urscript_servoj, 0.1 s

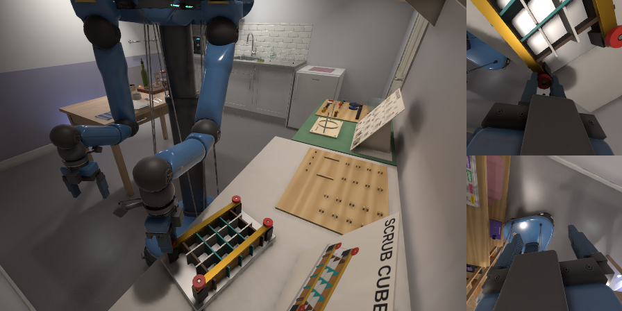R joints 4 -4 119 0 -115 -4, 395 -237 881, 0 0 -100, 0 -100 0, 94. L joints -12 31 75 0 -106 101, 603 102 907, 0 0 -100, 100 -2 0, 28. Torso joints 701. Base. Camera 959 274 1400, -85 -1 -53, -2 100 1
servoj([0.0684, -0.0668, 2.0811, -0.0004, -2.0104, -0.0688]) # right
rq_move(0) # right
servoj([-0.2156, 0.5475, 1.3118, -0.0031, -1.8571, 1.7629]) # left
rq_move(179) # left
set_torso([0.701])
set_base([0.000, 0.000, 0.0000])

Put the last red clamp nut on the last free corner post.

servoj([0.0681, -0.0654, 2.0798, -0.0004, -2.0110, -0.0685]) # right
servoj([-0.2165, 0.5468, 1.3064, -0.0052, -1.8514, 1.3091]) # left
rq_move(255) # left
set_base([0.000, 0.000, -0.0001])
